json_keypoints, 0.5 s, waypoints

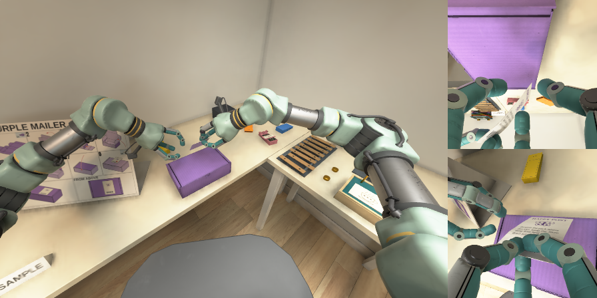R 554 10 189, 33 69 -64, 15 -71 -69, 0, tips 0 -5 146, 8 3 146, -7 5 146. L 559 116 149, 28 -54 -79, 59 75 -30, 38, tips 0 27 147, 23 -14 147, -24 -14 147. Base. Head -7 40. Camera 111 -9 514, 76 -9 -65, -12 -99 0
{"right": {"points": [514.0, -73.7, 266.0, 552.2, 16.7, 196.2, 555.3, 2.6, 182.4], "thumb": [0.0, -4.7, 146.1], "index": [8.2, 3.1, 146.5], "middle": [-7.1, 5.0, 146.3]}, "left": {"points": [525.0, 181.1, 244.7, 576.0, 138.3, 140.7, 541.8, 94.5, 158.3], "thumb": [0.0, 27.1, 146.8], "index": [23.4, -13.7, 146.7], "middle": [-23.7, -13.8, 146.9]}, "base": [0.0, 0.0, 0.000], "head": [-0.122, 0.700]}

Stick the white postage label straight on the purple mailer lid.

{"right": {"points": [516.5, -67.2, 256.1, 554.6, 23.5, 186.6, 557.7, 9.4, 172.7], "thumb": [0.0, 1.6, 142.8], "index": [-2.0, -1.0, 140.5], "middle": [2.1, -1.1, 141.0]}, "left": {"points": [526.0, 181.1, 244.1, 577.6, 138.2, 140.4, 543.5, 94.2, 158.1], "thumb": [0.0, 27.3, 146.9], "index": [23.3, -13.6, 146.9], "middle": [-23.8, -13.7, 147.1]}, "base": [0.1, 0.0, 0.000]}
